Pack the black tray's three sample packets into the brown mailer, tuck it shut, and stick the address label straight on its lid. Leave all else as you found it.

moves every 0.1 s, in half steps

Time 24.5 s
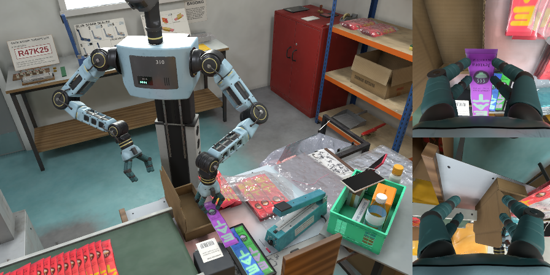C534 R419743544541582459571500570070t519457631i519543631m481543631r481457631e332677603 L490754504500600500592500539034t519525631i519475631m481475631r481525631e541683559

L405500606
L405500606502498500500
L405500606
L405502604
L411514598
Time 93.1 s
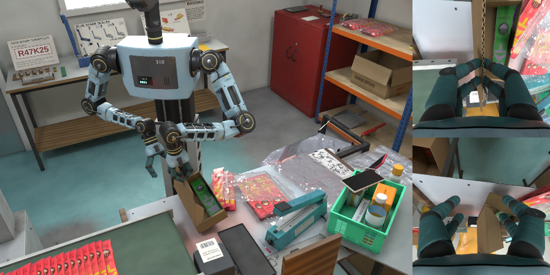C534 R439751558531582452584500555071t519457631i519543631m481543631r481457632e356694621 L466724514513599508591485538000t518506630i519493629m481494629r481506630e527684544

L486498497516502469500e460450422
L488498495516500469500e460440422
L488500493516500469500e455440428
L490498494514500469500e451442436
L490498496511500475500t500479488i500533476m500534474e454452452
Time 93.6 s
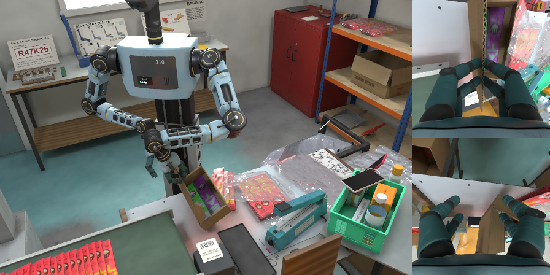C534 R439751558531582452584500555071t519457631i519543631m481543631r481457632e356694622 L464724513536592518585460535000t518506630i519494629m481494629r481506631e517673529

L494498498509500480500e462464466
L496498500505500488500
L498498500502500494500
hold
hold
hold
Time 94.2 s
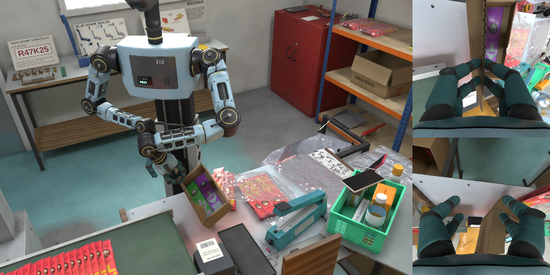C534 R439751558531582452584500555071t519457631i519543631m481543631r481457632e356694622 L463724513542588521582453533000t518506630i519494629m481494629r481506631e512669525

L504498504495500512500i500532476r500467476e526488499
L510498506489500523500
L514498507484498531500
L514498509484498535500
L512500509484498537500
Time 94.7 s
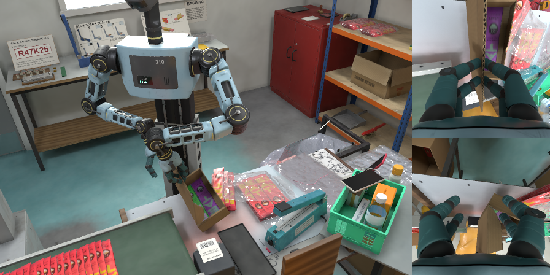C534 R439751558531582452584500555071t519457631i519543631m481543631r481457632e356694622 L464724514528595514588469537000t518506630i519494629m481494629r481506631e522667527

L512500509484500537500
L512500507484500537500
L512498507484500535500
L514498507484498535500
L514500509482498537500
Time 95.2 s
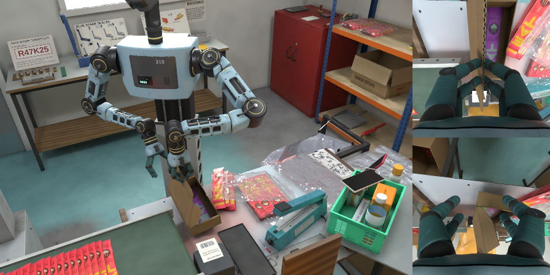C534 R439751558531582452584500555071t519457631i519543631m481543631r481457632e356694622 L466724514501600503592498539000t518506630i519494629m481494629r481506631e538665534

L512502509482498537500
L512504509482500537500
L512512509484500537500i500532477m500533475r500466475
L514522509484500537500
L514530511484500535500
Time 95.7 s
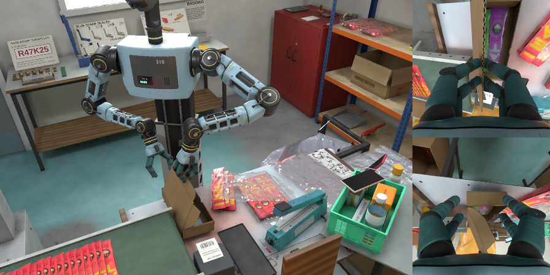C534 R439751558531582452584500555071t519457631i519543631m481543631r481457632e356694621 L468726515475596490588527538000t518506630i519494629m481494629r481506631e552659546

L514532511484500533500
L516528511487500527500
L516524509489500523500
L514518509491500518500
L510512506493500514500
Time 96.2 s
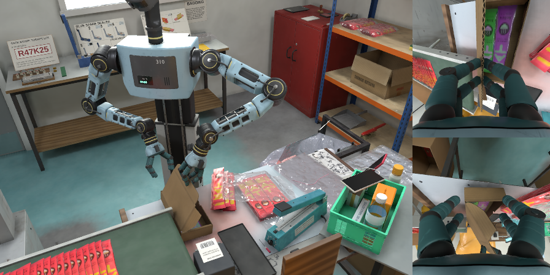C534 R439751558531582452584500555071t519457631i519543631m481543631r481457632e356694621 L470732517457588482581547535000t518506630i519494629m481494629r481506631e559654554

hold
hold
hold
L500500502
hold
hold
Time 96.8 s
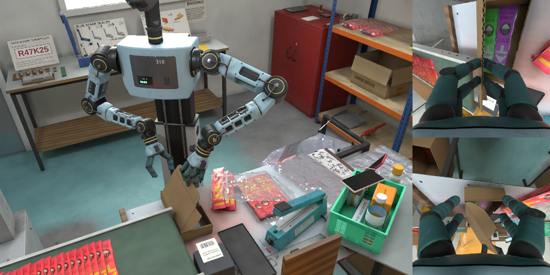C534 R439751558531582452584500555071t519457631i519543631m481543631r481457632e356694621 L471732517454587480580550534000t518506630i519494629m481494629r481506631e560653555

R479504483515494487500 L502500502
R460508466529488473500 L504502504
R446510449540484462500 L504504504t500478487i500532478r500466474
R445510443544484456500 L504504504
R455508438546484454500 L506504504502500498500
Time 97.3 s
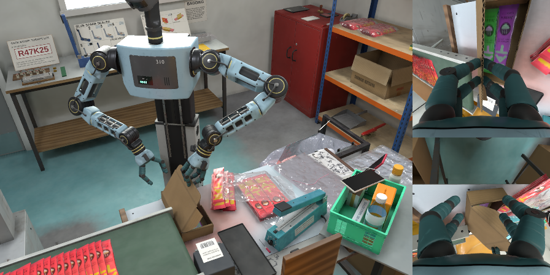C534 R432754551552582475575471559071t519456631i519543631m481543631r481457632e345689610 L472733518454587480580550534000t518506630i519493629m481494629r481506631e561653556

R469508432546484456500e467470394 L506502504
R494510422546484456500e507492396 L508502504
R518512415546484456500 L508502504
R540512410546484454500 L508504504498500502500
R556512413544486454500 L506504504496500506500
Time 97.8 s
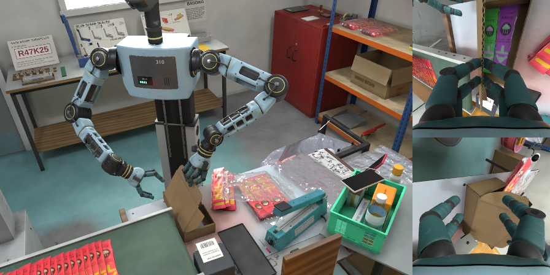C534 R433758535575565508554432549071t519456631i519543631m481543631r481457632e348688588 L473734518454587481580550534000t518506630i519493630m481494629r481506631e561652556

R558510423538486458500 L504502504496500508500
R553510436532488465500 L504502504498500508500
R547510446529490471500 L504502504498500508500
R546510464523494479500 L504502504496500510500
R545510482515496487500 L504502504495500512500
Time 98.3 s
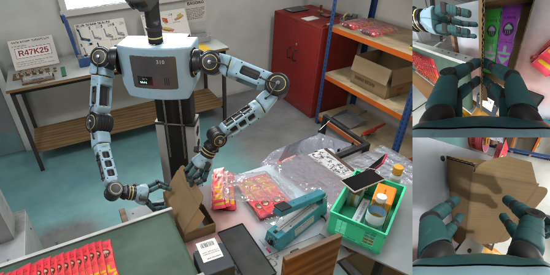C534 R445759523587541527531412535071t519456631i519543631m481543631r481457632e377689567 L474735518449583479577555533000t518506630i519493630m481494629r481506631e562651558

R538508500508498494500e615456443 L504502504491500518500
R528506509e580466466 L502504504489500527500
R516504511e543480484 L502504504484500535500
Re518492493 L504504506482500541500
L504506506480500543500
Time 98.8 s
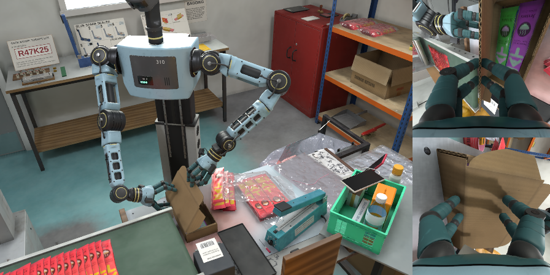C534 R450760524588539528529410533071t519456631i519543631m481543631r481457632e393683560 L475735518433568471563573527000t518505630i519493630m481493630r481505630e564649561

Rr500500499 L506506508480502545500
L506508506480500545500
L506508506480500545500i500533476e493538516
L504508504482500543500e489546516
L504506506482500543500
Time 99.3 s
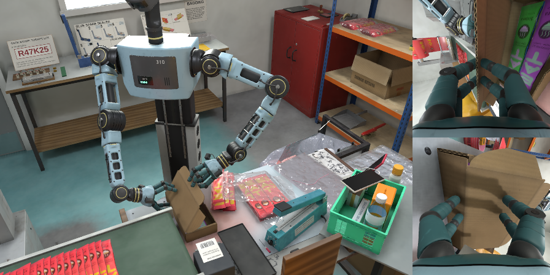C534 R450760524587539528530410533071t519456631i519543631m481543631r481457631e393683560 L476736519415539465536592516000t518505630i519492631m481492631r481505630e563654564

Rt500501500 L502506506482500541500
L502508506482500539500t500480488i500534474m500535473
L502506504487500527500
L500502504
L496496502502498496500t500481489r500469476
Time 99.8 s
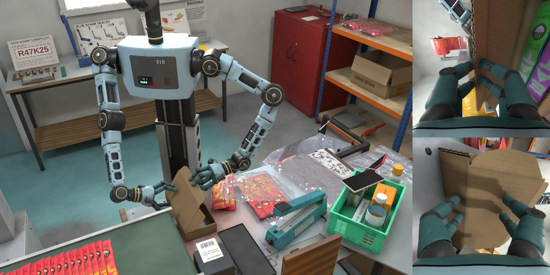C534 R450760524587540528530410533070t519457631i519543631m481543631r481457631e393683560 L476737519409518462517598507000t518504629i519491631m481491631r481504629e560663566

L494492502509498478500
L494490500516498465500
L494490500518500459500
L494488500518500457500t500482490i500536473m500536472r500469477
L494488502518500457500
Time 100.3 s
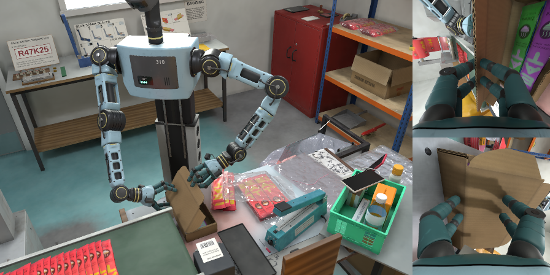C534 R450760524587539528530410533070t519457631i519543631m481543631r481457631e393683560 L475736519418545465541589518000t518504629i519492631m481492631r481504629e563655565

L494490502518500457500
L494490500518500457500m500537471
L494490500516500461500
L494492500514500465500e495480472
L496494502511502475500
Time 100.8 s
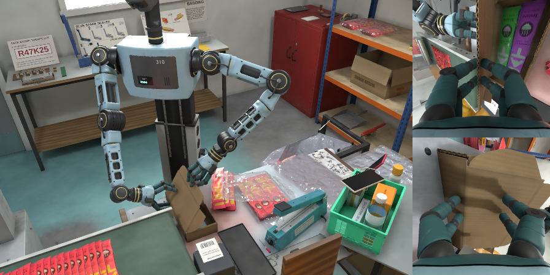C534 R450760524587539528530410533070t519457631i519543631m481543631r481457631e393683560 L475735518434570472564571528000t518505629i519492631m481492630r481505629e564649561

hold
hold
L498500504500500498500
hold
hold
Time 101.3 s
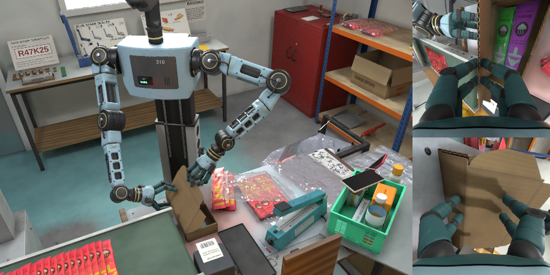C534 R450760524587539528530410533070t519457631i519543631m481543631r481457631e393683560 L475735519437573474567568529000t518505630i519492630m481492630r481505630e564648559

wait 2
Lt500488494i500523486m500524485r500480488
Lt500498499i500504498m500504498r500496498
Lt500502500i500498500m500498500r500502500
Lt500504500i500496500m500496500r500503500
Lt500508500i500493500m500493500r500508500
Lt500517501i500485500m500485500r500517501
Lt500514501i500488500m500488500
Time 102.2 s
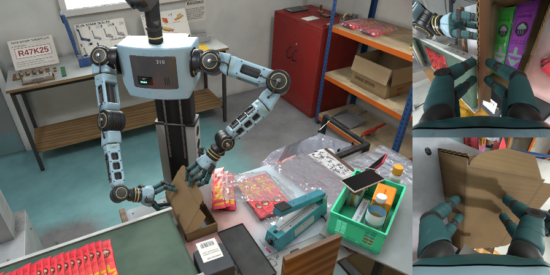C534 R450760524587539528530410533070t519457631i519543631m481543631r481457631e393683560 L475735518437573474567568529020t518518631i519481631m481481631r481516631e563648559

Li500493500m500493500r500510501
Lt500502500i500498500
hold
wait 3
Le502508508
L498498504e503512516
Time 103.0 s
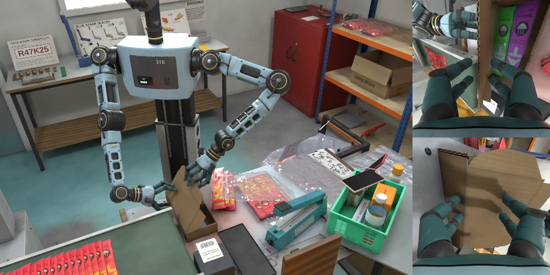C534 R450760524587539528530410533070t519457631i519543631m481543631r481457631e393683560 L475735518437573474567568529029t518523631i519477631m481477631r481523631e564648560

Le503516520
Le503518522
Le503520524
Re500502500 Le503524528
Le500528534
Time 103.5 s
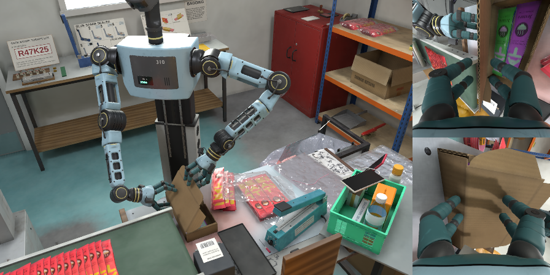C534 R450760524587539528530410533070t519457631i519543631m481543631r481457631e394683560 L475735519437573474567568529029t518523631i519477631m481477631r481523631e564652564

Le500534540
Re498502500 Le496540550
Le491550560
L500500502e484562573
Re498502502 Le474574585
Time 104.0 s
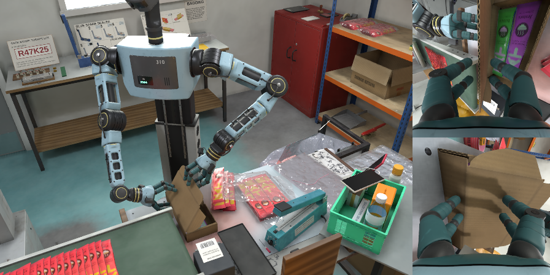C534 R450760524587539528530410533070t519457631i519543631m481543631r481457631e394683560 L474735519437573474567568529029t518523631i519477631m481477631r481523631e563660575

Le457584596
Le450580592
Re496504502 Le459558566
hold
hold
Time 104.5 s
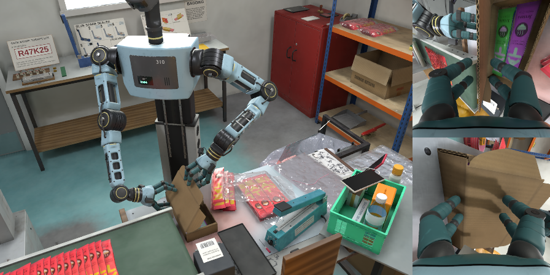C534 R450760524587539529530410533070t519457631i519543631m481543631r481457631e394683560 L475735519437573474567568529029t518523631i519477631m481477631r481523631e555674590

hold
L498498502
hold
R496498502 L502492504t500508500i500492500m500492500r500508500
R480494497e480504501 L514472509t500519500i500481500m500481500r500519500
R466494490498500500500e456510508 L523454511502498500500
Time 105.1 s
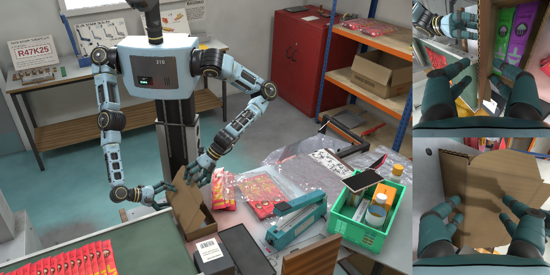C534 R449760524587539528530410533070t519457631i519543631m481543631r481457631e392683560 L476734519437573473567568529043t518530631i519471631m481471631r481529631e556673591

R462494496494502506500e404532533 L524456509506494500500
R467492510488504509500 L518468501510488502500
R471488523485504511500 L512478497512484503500
R475486529483506513500 L510484492514480505500
R472486541477508521500 L513486485520470505500
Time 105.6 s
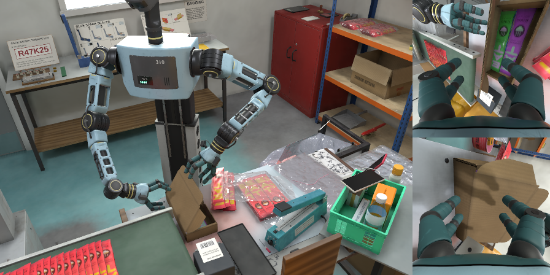C534 R442759525585547524537415539070t519457631i519543631m481543631r481457631e371689569 L480727519439574473564567539067t518541631i519459631m481459631r481541631e559668593

R467484557467510528500 L517492473532456510500
R462478574458512536500 L518492463540444510500
R462474584454512538500 L516494461543438512500
R470472583452512538500 L516494459545436512500
R482472579452512536500 L518496459545436512500
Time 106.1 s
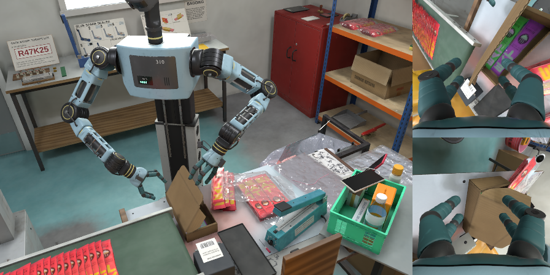C534 R434757538569572500561443555070t519457631i519543631m481543631r481457631e345684585 L483726512443577472537555575067t518542631i519459631m481459631r481541631e555674592

R497474570452512536500 L518496457545436512500
R509478559452512538500 L518496457545436512500
R520484549450514540500 L518494457545434512500
R526488539450516542500 L518494457546434510500
R533488528456516534500 L518496457544438510500
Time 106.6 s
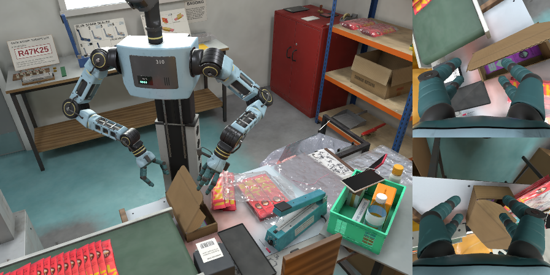C534 R435754550546583468576482563070t519457631i519543631m481543631r481457631e344688601 L488725502449582473492526596067t518542631i519459631m481458631r481541631e550681585

R535490520469512525500 L516498457540442510500
R531494512481508515500 L512502461532452508500
R526500505 L510504466524466505500
R518500503 L505504476514480503500
L501502488506490502500
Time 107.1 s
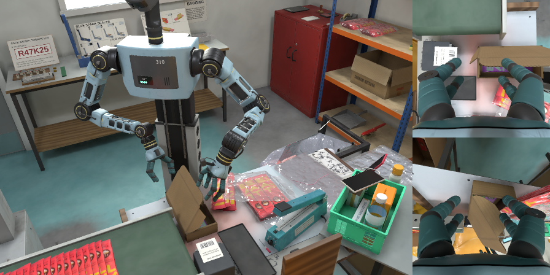C534 R441753552534582454580500560070t519457631i519543631m481543631r481457631e352694606 L491726494452585477461503592067t518542631i519459631m481458631r481541631e546684577

hold
hold
hold
R500500500 L492514498
R500500496 L482532491
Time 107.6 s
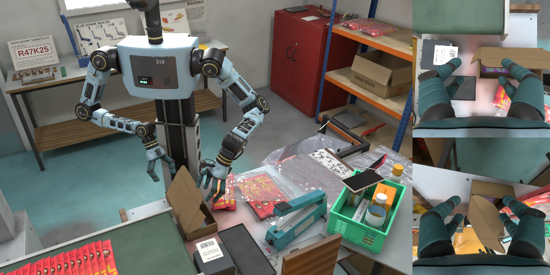C534 R441752552534582454580500560070t519457631i519543631m481543631r481457631e353694606 L490727493452585477459502591067t518542631i519459631m481458631r481541631e545685577

R500500494 L471550485498500502500
R502500494 L463562482498500504500
R502500494 L457570482498500506500
R502500496 L455572484496500506500
R502500496 L457564488
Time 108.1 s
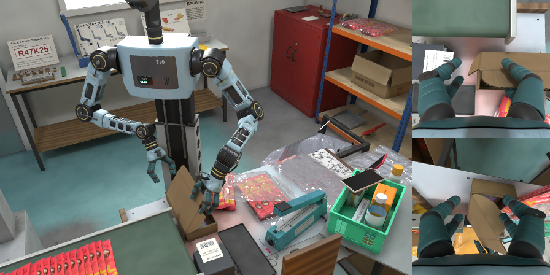C534 R442753550534582454580500560070t519457631i519543631m481543631r481457631e354694605 L483740489450583476459502591067t518542631i519459631m481458631r481541631e538690574

R502498494 L462550494496500504500
R500498494 L472534499496500504500
R500498494 L482522501498500504500
R502500494 L488512505
R504500492 L494506510500498500500
